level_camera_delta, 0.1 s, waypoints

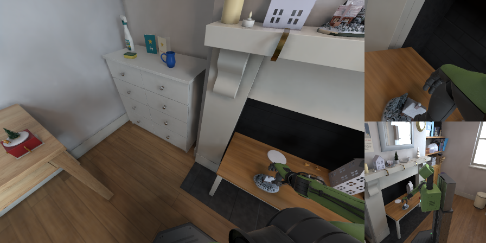R 506 728 304, 3 100 9, 25 -9 96, 54, tips 15 12 124, 21 81 125, 3 82 125, -13 82 122. Base. Head -14 45. Camera 833, 0 70 71, 100 0 0

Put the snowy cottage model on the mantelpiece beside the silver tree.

R501503500501497500501t500500500i500500500m500500499r500500500 E500499
